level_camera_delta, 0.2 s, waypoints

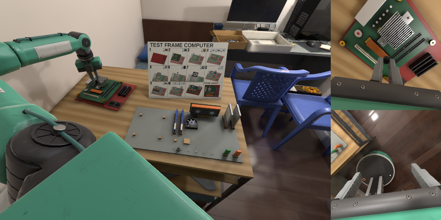R 431 290 66, 0 100 0, 77 0 -64, 110. L -380 467 654, 0 100 0, 95 0 30, 13. Base. Head 40 47. Camera 573, 0 73 68, 100 0 0

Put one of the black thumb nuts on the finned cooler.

R500500500 L481511515501500500487
